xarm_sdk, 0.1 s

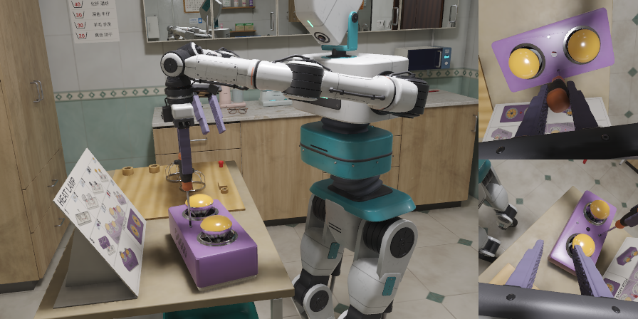R 409 -158 306, -1 57 -82, 97 21 14, 50. L 567 10 265, -1 0 -100, 27 96 0, 31. Base. Camera 955 1045 625, -44 -85 -30, -88 47 -4
right.set_servo_cartesian([409.1, -157.5, 305.9, 170.3, -33.8, 107.8])
right.set_gripper_position(331)
left.set_servo_cartesian([567.2, 10.5, 265.0, -179.9, -0.8, 164.2])
left.set_gripper_position(205)
base.move(0.0, 0.0, 0.0)

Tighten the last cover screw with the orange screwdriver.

right.set_servo_cartesian([408.5, -157.6, 306.5, 170.2, -33.9, 107.9])
left.set_servo_cartesian([567.1, 10.7, 266.8, -179.7, -0.9, 188.8])
left.set_gripper_position(3)
